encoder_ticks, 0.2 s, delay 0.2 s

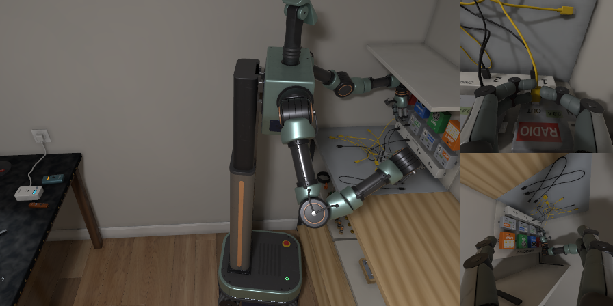R joints 11 40 121 85 -80 -127, 475 -178 286, 30 76 -58, -93 36 0, 126, tips 0 -75 146, 12 74 147, -12 74 147. L joints 52 20 43 13 -87 -94, 670 434 111, 16 3 -99, -17 98 0, 7, tips 0 14 129, 12 -8 130, -12 -13 130. Torso joints 799. Base. Camera -30 -1261 1096, -9 79 -60, 99 11 0
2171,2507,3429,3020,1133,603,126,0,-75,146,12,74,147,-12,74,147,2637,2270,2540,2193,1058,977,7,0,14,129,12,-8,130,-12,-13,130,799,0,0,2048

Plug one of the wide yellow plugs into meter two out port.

2178,2495,3422,3013,1122,602,126,0,-75,146,12,74,147,-12,74,147,2676,2264,2470,2180,1093,967,0,0,-5,116,12,8,120,-12,4,120,799,0,0,2048
